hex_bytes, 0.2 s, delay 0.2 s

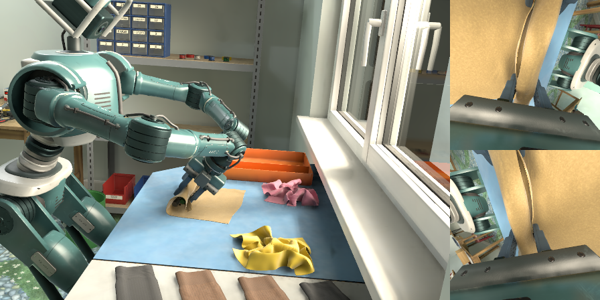R -88 471 1145, -60 79 16, 79 61 -5, 32. L -78 471 1274, -62 78 -6, -78 -62 6, 32. Base. Camera 1242, 2 28 96, 100 -6 0

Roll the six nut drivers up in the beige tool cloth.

8028107F97BA8037F4BDD8007F07F48437FB804BDB800800800
